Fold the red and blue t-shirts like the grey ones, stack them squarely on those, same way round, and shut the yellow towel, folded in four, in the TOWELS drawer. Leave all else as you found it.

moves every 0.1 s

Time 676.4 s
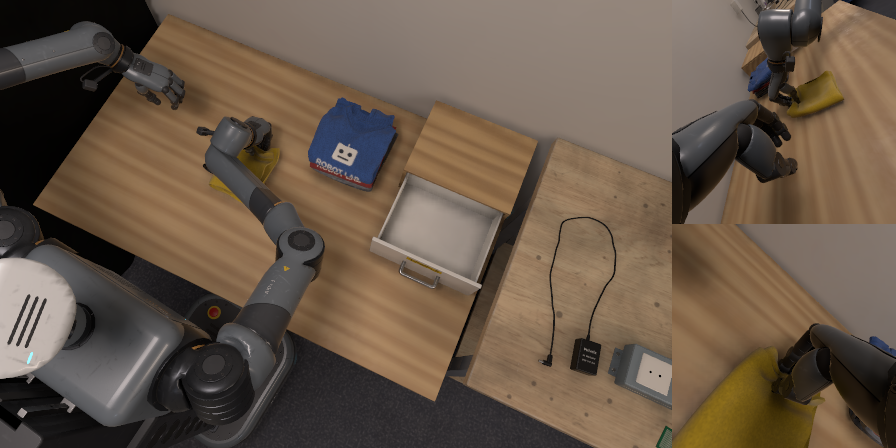C573 R449794400495599489539512591004t516528624i524548624m506548625r487548621e487726305 L397761415500600500401500512028t517476623i526431624m506431624r485431621e322679358

R500489499501500499500
R499483498502501499500
R498479497502501499500
R498476495502501499500
R498474494502501499500e511490500
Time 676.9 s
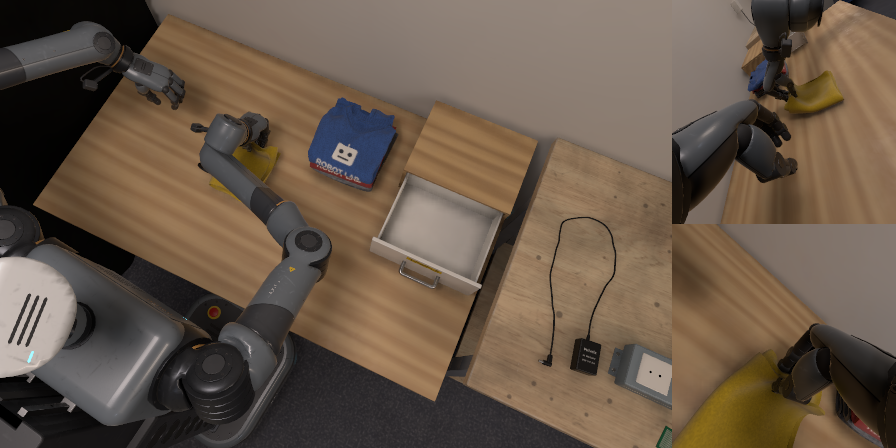C573 R448784398496600492540509591003t516528624i524548624m506548625r487548621e491724304 L397761416500600500401500513028t517476623i526431624m506431624r485431621e322679358

R498475494502501499500
R498478494502501499500
R498482494501502499500
R499485495
R500491498
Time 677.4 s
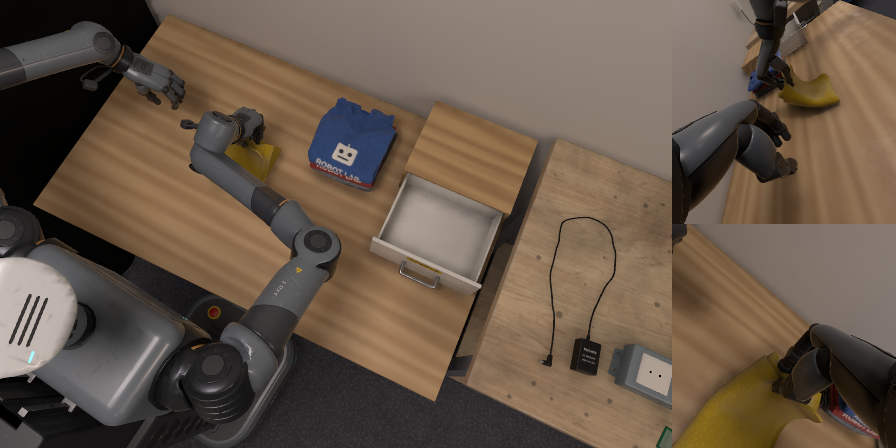C573 R447774395498600495542506590003t516528624i524548624m506548625r487548621e495721303 L397761416500600500401500513028t517476623i526431624m506431624r485431621e322680358

R500497500501500500500
R500500500
hold
R500500499499500500500
hold
